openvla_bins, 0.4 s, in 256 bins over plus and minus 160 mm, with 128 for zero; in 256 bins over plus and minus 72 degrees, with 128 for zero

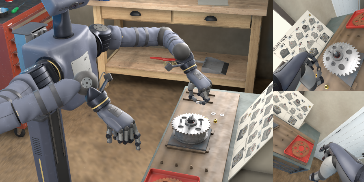R -39 159 1229, 4 88 47, 91 17 -39, 56, tips 15 -1 125, 15 95 126, 6 44 74, -10 40 65, -22 39 59. L 253 50 1636, 4 88 48, -72 -31 62, 6, tips 18 -32 107, 19 -61 108, 6 -45 62, -10 -43 56, -22 -41 51. Base. Camera 1826, -4 -88 -48

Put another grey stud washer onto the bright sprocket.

128 128 128 128 128 128 149 128 128 128 128 128 128 128 128 128 128 128 128 128 128 128 101 158 70 128 128 128 0 128 128 128 128 128 128 128 128 128 128 128 128 128 128 128 128 128 128
